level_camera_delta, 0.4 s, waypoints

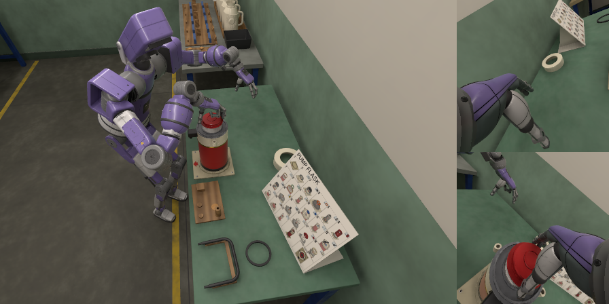R -79 795 918, 0 100 0, 92 0 39, 96, tips 15 -9 124, 24 104 125, 6 103 126, -10 41 65. L 97 889 1252, 0 100 0, -86 0 52, 96, tips 15 11 123, 24 -105 124, 6 -105 126, -10 -41 66. Base. Camera 1122, 0 75 67, 100 0 0

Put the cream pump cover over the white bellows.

R499470499500500499500t500500500i500499500m500500500r500500500 L515511472500500500478t500485501i500515501m500512500r500500500 B500500500
